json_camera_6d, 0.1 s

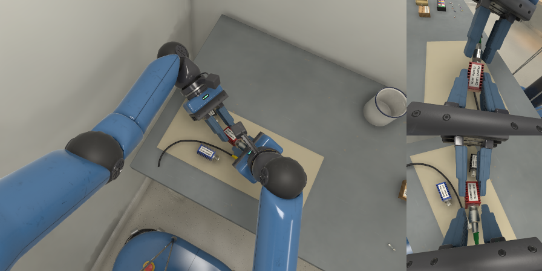R 95 25 784, -20 -22 96, 65 -76 -4, 26. L 62 -7 813, 59 78 20, -75 63 -21, 24. Base. Camera 871, 0 -31 -95
{"right": {"position": [0.095, 0.025, 0.784], "rotation": [-0.736, -0.612, -0.290, 0.648, -0.760, -0.042], "gripper": 0.026}, "left": {"position": [0.062, -0.007, 0.813], "rotation": [0.287, 0.022, -0.958, -0.752, 0.625, -0.211], "gripper": 0.024}, "base": [0.000, 0.000, 0.000]}

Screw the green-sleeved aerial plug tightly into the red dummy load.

{"right": {"position": [0.094, 0.028, 0.786], "rotation": [-0.911, -0.344, -0.228, 0.410, -0.823, -0.394], "gripper": 0.026}, "left": {"position": [0.062, -0.007, 0.813], "rotation": [0.286, 0.021, -0.958, -0.751, 0.625, -0.211], "gripper": 0.000}, "base": [0.000, 0.000, 0.000]}
